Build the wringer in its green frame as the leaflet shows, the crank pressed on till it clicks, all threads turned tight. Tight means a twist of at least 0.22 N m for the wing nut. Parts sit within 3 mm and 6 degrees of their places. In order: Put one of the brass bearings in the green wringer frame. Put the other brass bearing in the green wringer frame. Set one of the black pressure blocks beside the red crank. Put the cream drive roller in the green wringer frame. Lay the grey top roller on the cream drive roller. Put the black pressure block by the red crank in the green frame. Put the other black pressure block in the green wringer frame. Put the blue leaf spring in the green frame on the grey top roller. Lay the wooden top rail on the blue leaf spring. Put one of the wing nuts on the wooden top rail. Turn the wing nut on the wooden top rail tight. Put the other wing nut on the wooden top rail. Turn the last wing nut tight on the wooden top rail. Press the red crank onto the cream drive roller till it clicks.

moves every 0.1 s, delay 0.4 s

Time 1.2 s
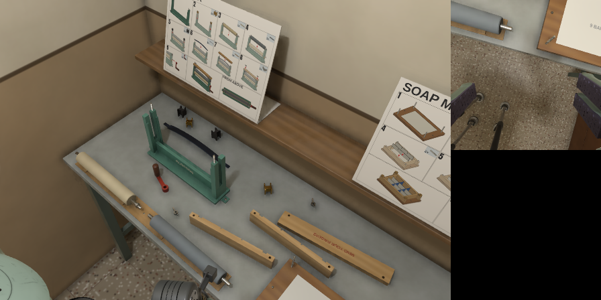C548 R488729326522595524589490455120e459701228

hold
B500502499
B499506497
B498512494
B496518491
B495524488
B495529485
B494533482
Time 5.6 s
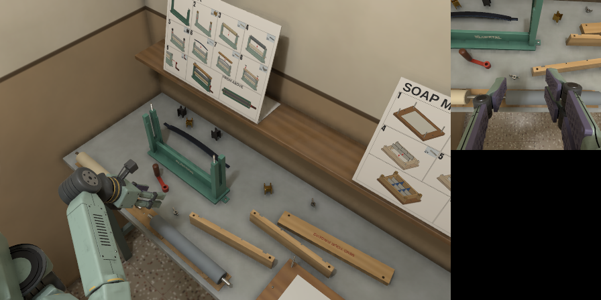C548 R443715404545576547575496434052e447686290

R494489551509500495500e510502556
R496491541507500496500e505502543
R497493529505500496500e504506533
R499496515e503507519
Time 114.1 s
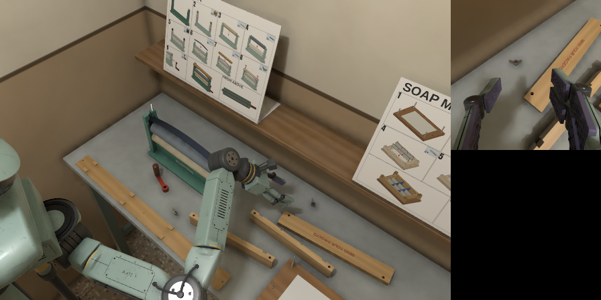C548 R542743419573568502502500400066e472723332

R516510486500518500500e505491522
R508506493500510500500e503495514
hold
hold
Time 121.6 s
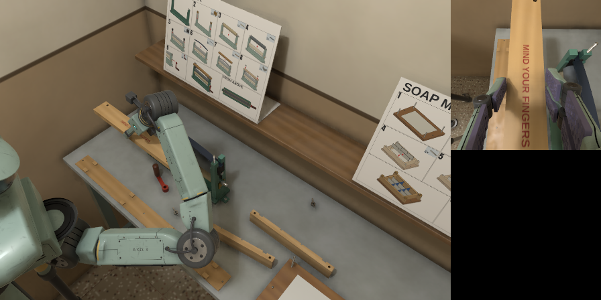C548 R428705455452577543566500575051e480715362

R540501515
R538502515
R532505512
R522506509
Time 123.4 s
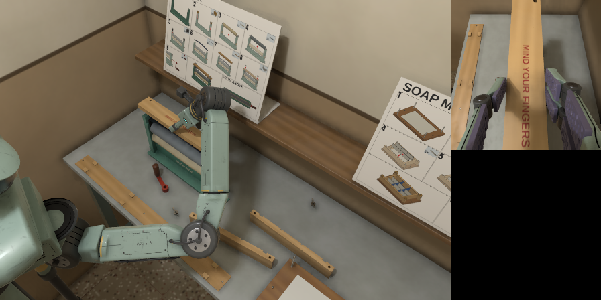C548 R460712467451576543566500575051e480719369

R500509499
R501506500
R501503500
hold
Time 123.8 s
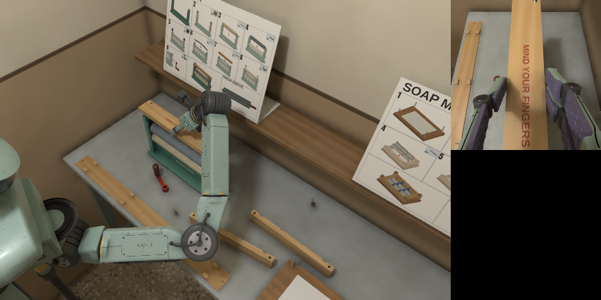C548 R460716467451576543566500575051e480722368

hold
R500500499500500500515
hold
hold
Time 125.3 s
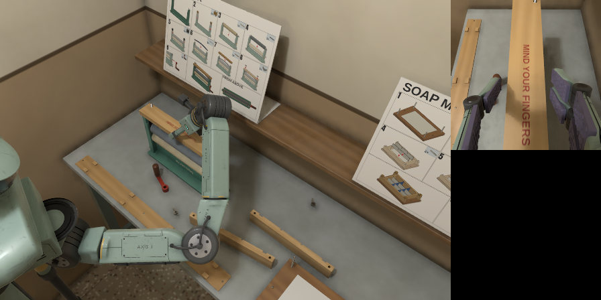C548 R460718466451576543566500575067e480723367

R543503483499519504500
R542503484500519504500
R543504484500519503500
R544506484499519502500
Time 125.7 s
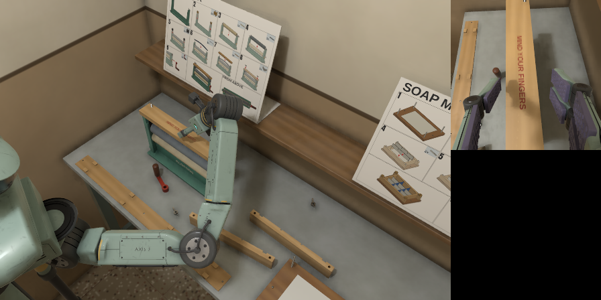C548 R471712460455576547573501568067e480720362

R543509486499518502500
R539510487499516501500
R537513487499514500500
R535515487499513499500
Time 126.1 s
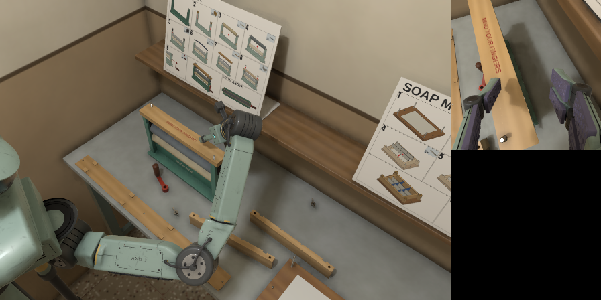C548 R489713453465573558589506545067e479721352

R536519485499513499500
R537523481498514498500
R539528477498515497500
R537530475498515497500e494514483
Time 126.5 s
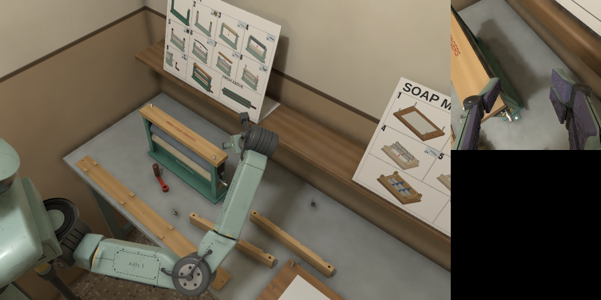C548 R506717447478574564597509523067e477722346

R536530475497514497500e494515486
R534527476497513497500
R534525477497513498500
R533522480498513499500
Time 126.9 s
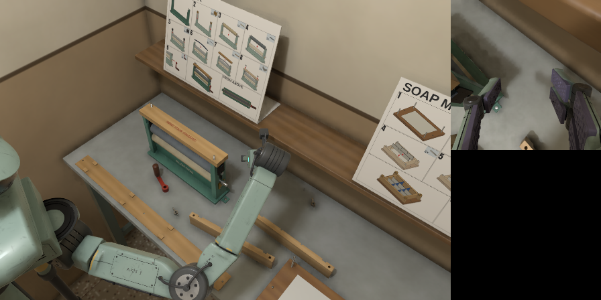C548 R522727439493576565600507502067e475726340

R534521483497513499500
R535519485497513499500
R538517485497513499500
R540516485497514499500
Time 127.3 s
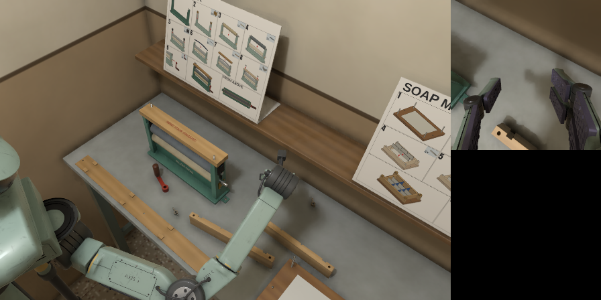C548 R537739429508578562598503483067e473731335

R534512489497512500500
R524508493498509500500
R512503497
hold
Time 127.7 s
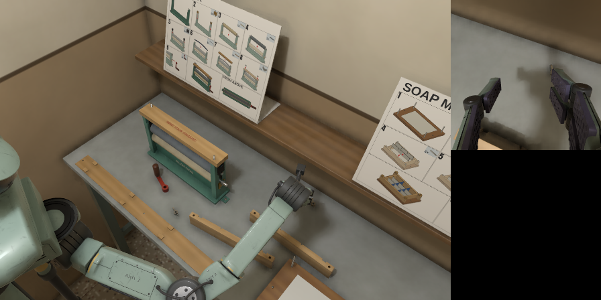C548 R553747421520580556593502464067e474731336

hold
hold
R502507505499501500474
R505516509
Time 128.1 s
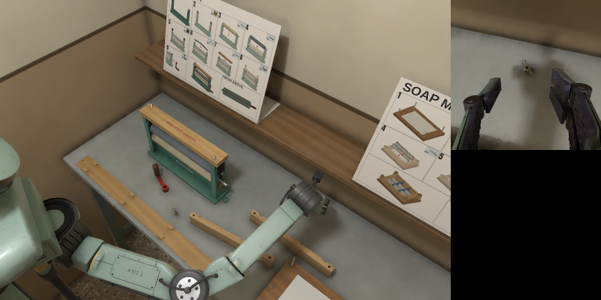C548 R563751418527582551588501453067e475729339

R507524515
R508528517500501499500
R508527516
R507524513
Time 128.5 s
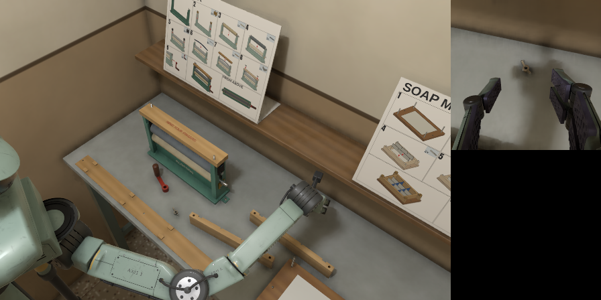C548 R564752418527582550588500452066e475729340

R506518509
R504514507
R502507504
hold
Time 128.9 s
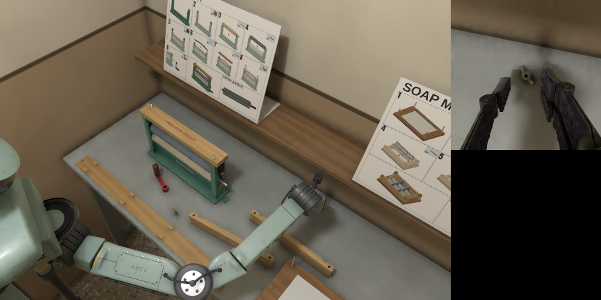C548 R567763425528582550587500451041e477733346

hold
hold
hold
R500500500499500500460
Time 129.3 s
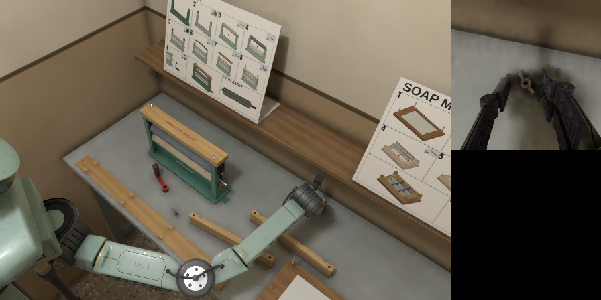C548 R569769428528582550587500451041e477736349

hold
hold
hold
hold
hold
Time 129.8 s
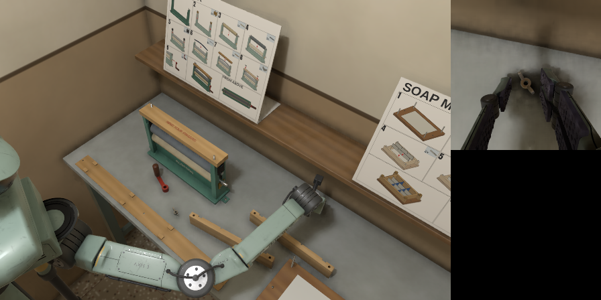C548 R569769428528582549587499451036e477736349

hold
hold
hold
hold
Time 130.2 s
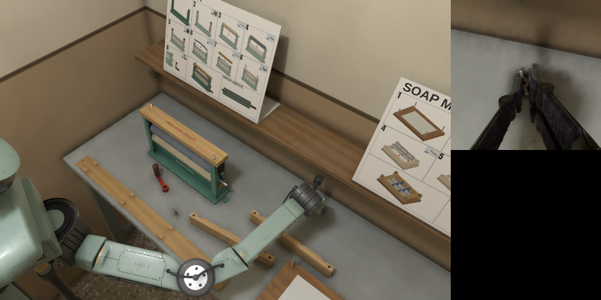C548 R569769428528582549587499451004e477735349

hold
hold
R499487500
R496475501501500500500
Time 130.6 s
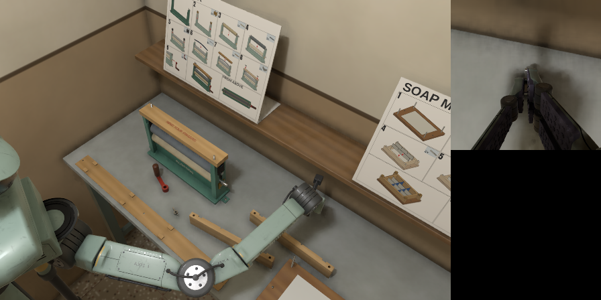C548 R569769428528582549587499451003e477735349

R480471507501497499500
R463475513502493498500
R453479515502492498500
R450481515503491499500
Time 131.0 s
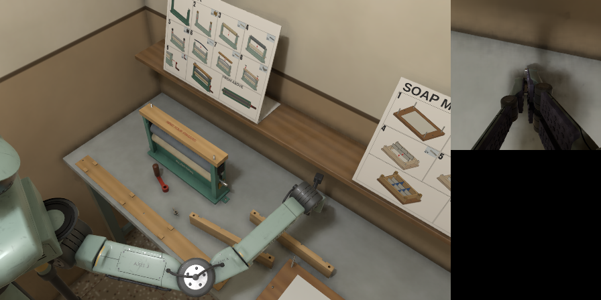C548 R569766428528582549587499451003e477735349

R449481516503491499500e493508483
R450481516502491499500
R453481518502491499500
R459482518502491500500
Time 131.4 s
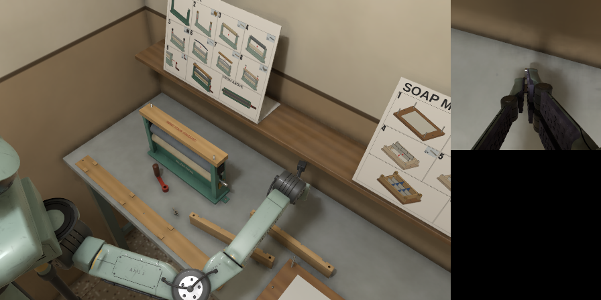C548 R553755433527580554591497458003e475733341

R464483518501492500500
R467483518500493500500
R468482519500493500500
R469482519500493501500
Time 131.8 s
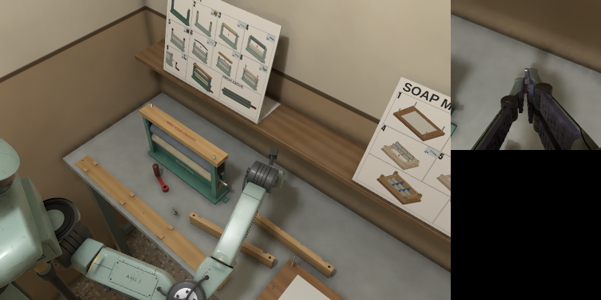C548 R533747441522578559595496470003e473735335

R469482520500493501500
R469482520500494501500
R470482520499494500500
R469483520499493500500
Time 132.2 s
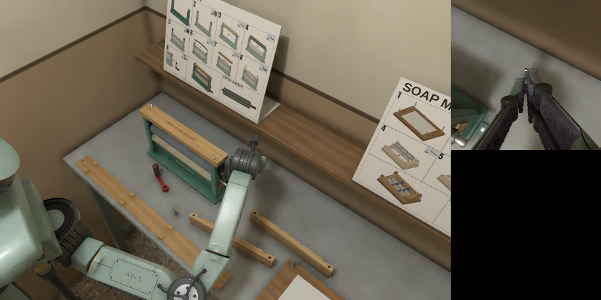C548 R519740448516577561598496480003e474732337

R466483520500493500500
R463482520500493501500
R460481521499493501500
R458482521499492500500
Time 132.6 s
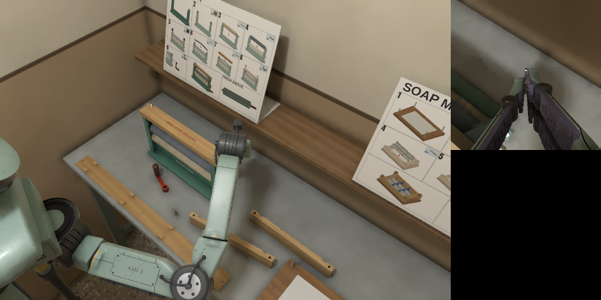C548 R505732457509578562599497489003e476727341

R457482521500492500500e504489523
R455482521500492501500
R455483521499492501500
R457484520499492500500
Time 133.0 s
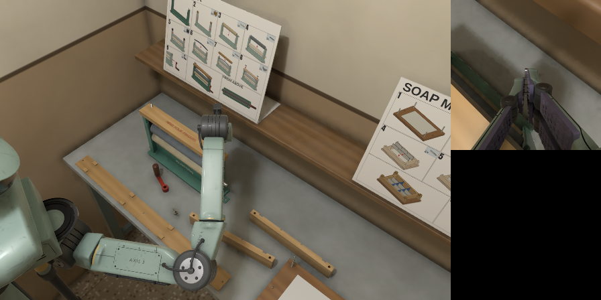C548 R489724466503579561600497500003e478721348

R460485518499492500500
R463487516499493501500
R462488515499493501500
R458489515499493501500
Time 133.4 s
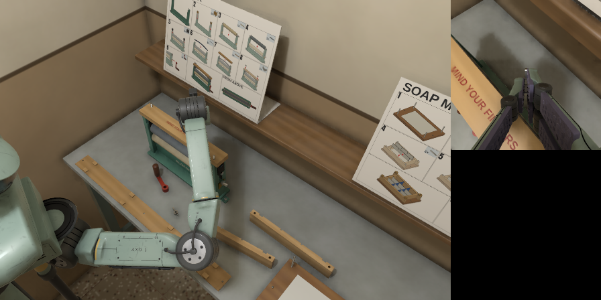C548 R470717475495579560599497511003e479715358

R453490514498493501500
R453492511498493501500
R463495507499494501500
R478498504500496501500
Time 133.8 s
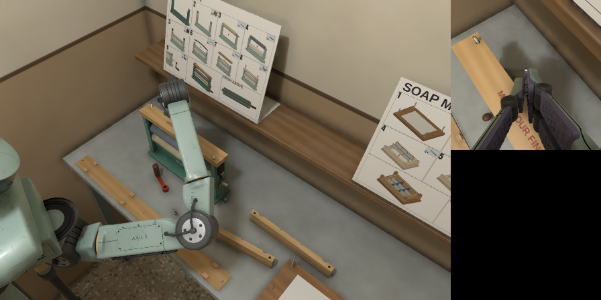C548 R454711482488581558598498522003e479708369

R490499501
hold
hold
hold
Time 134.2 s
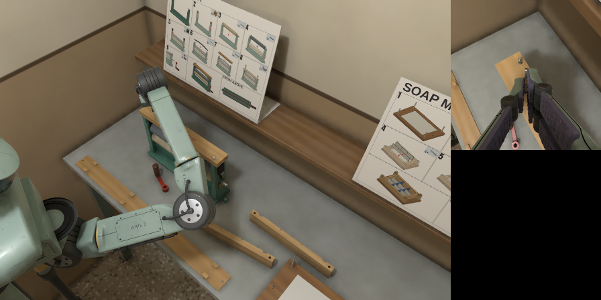C548 R436709486483582555595500530003e477702379

R497500511
R493500522
R492502523499500499500
R495504517
R498502509
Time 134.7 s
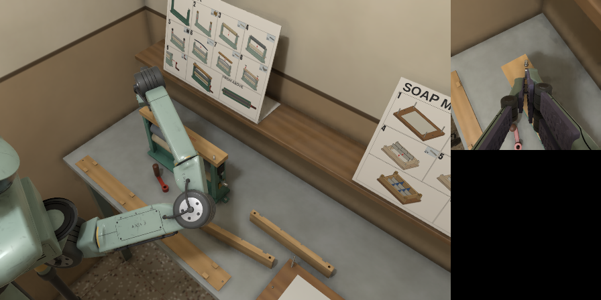C548 R435708486482582555595500531003e477702380

hold
R500500500
hold
hold
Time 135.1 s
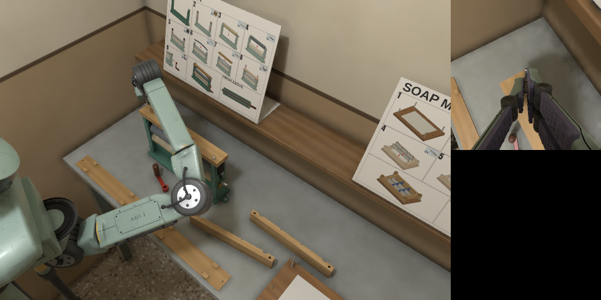C548 R432709494482582554595500532003e475700387

R500502500
R499504500500500501500
R499505500
R499504500
R500504500
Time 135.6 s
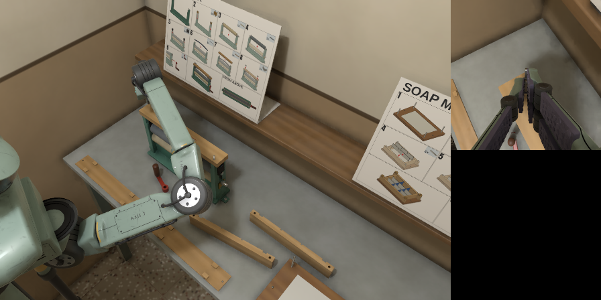C548 R432709495482582554595500531003e475700388

R500505500
R500505500
R500505500
hold
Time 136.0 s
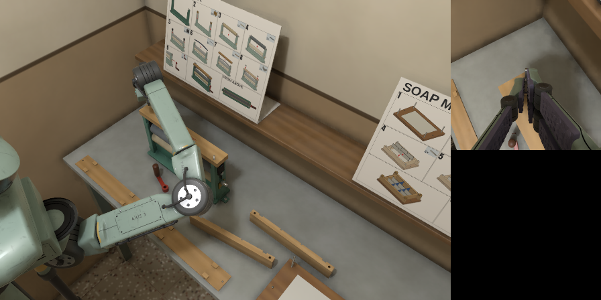C548 R432711495482582554595501531003e475701388

hold
hold
R500500499500500500510
hold
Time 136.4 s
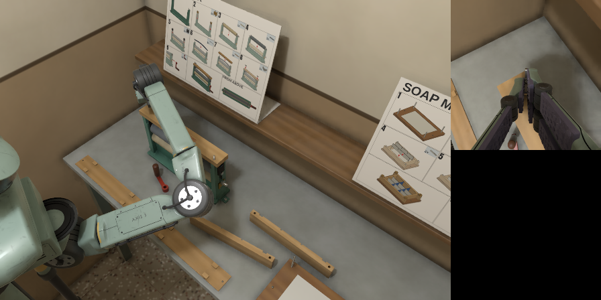C548 R432713495482582554595500531003e476702387

hold
hold
R500499500
R500492500
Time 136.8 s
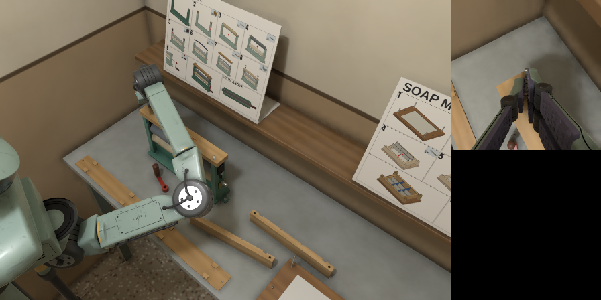C548 R432714495482582554595500532004e476702387

R500485501498500499500e496492508
R499486503489500496500
R498493505478500493500
R498499507471500490500
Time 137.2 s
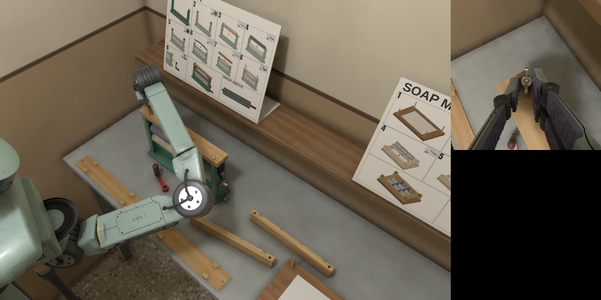C548 R432713495482582554595500531016e476702387

R498503506468500489500
R498503505473500490500
R498502503481500492500
R500501501489500495500
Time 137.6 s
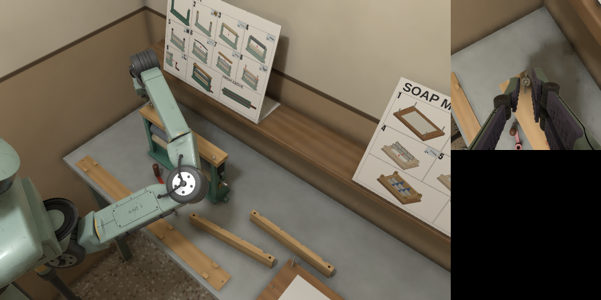C548 R432709496486590540595501531016e471693396

hold
hold
R486502506501501500484
R474506511
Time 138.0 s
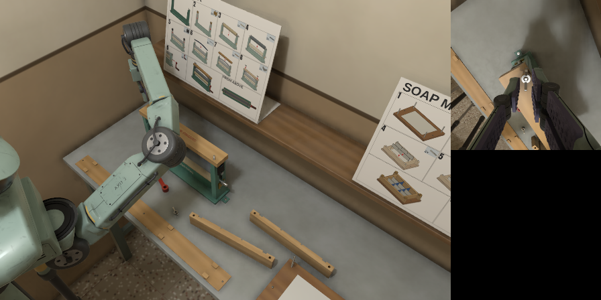C548 R431710498498600503595501532016e455682416

R477514509
R490520506
R501516509
R507507513
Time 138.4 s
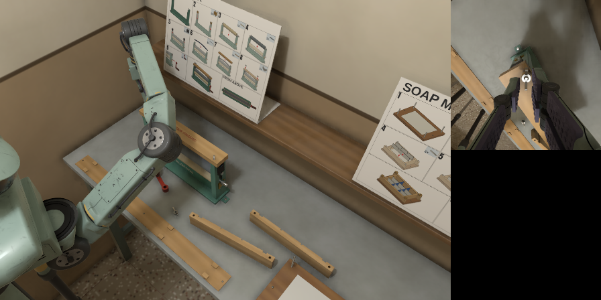C548 R429710499500600500595500531016e453682419

R514501512
R522499507
R527499498
R528500489
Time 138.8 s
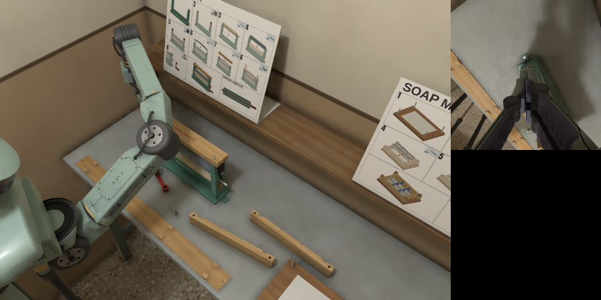C548 R423716503500600500595500531000e452684422

R522500480
R513500474
R501500471
R492500472
